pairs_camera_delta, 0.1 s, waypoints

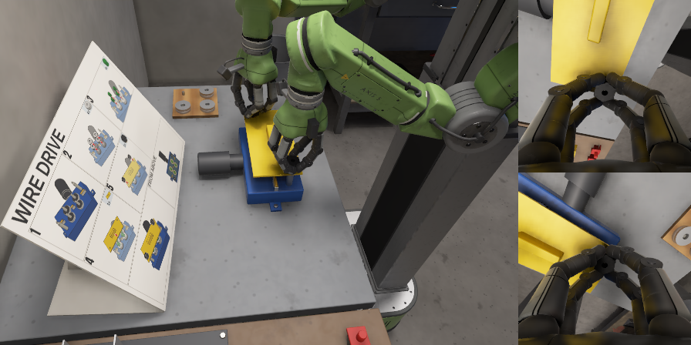R -14 -146 842, -6 67 74, -65 -59 48, 0, tips 19 -5 146, 18 10 147, -18 6 146, -18 -9 147. L 67 -22 737, -6 67 74, 92 -25 30, 1, tips 20 9 146, 18 -7 146, -18 -9 146, -18 5 145. Base. Camera 635, 6 -67 -74

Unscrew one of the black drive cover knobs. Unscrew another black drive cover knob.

R: position x=+0 y=+0 z=-1 rotation rx=-0.1 ry=+0.2 rz=+0.3 grip=+3 thumb thumb_x=+0 thumb_y=-2 thumb_z=-1 index index_x=+0 index_y=+2 index_z=-1 middle middle_x=+0 middle_y=+2 middle_z=-1 ring ring_x=+0 ring_y=-3 ring_z=-1 | L: position x=+0 y=+0 z=+1 rotation rx=+0.3 ry=+0.4 rz=+0.5 grip=+4 thumb thumb_x=+0 thumb_y=+2 thumb_z=+0 index index_x=+0 index_y=-1 index_z=+0 middle middle_x=+0 middle_y=-3 middle_z=+0 ring ring_x=+0 ring_y=+3 ring_z=+0 | base forward=+0 left=+0 turn_left=+0.0
